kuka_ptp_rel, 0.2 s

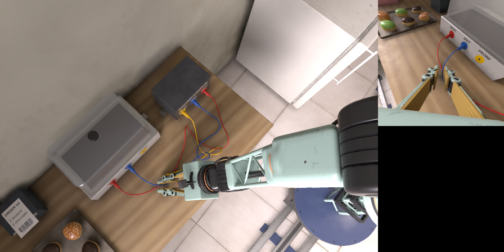R joints -40 57 112 -10 -29 3, 720 610 34, 44 47 -77, 73 -68 0, 18. Torso joints 227. Camera 613 584 1085, 18 -19 -97, -73 -68 0

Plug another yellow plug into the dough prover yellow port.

PTP_REL {A1 0.96, A2 -0.85, A3 0.75, A4 -4.38, A5 -0.56, A6 1.19}
GRIP(27.9)
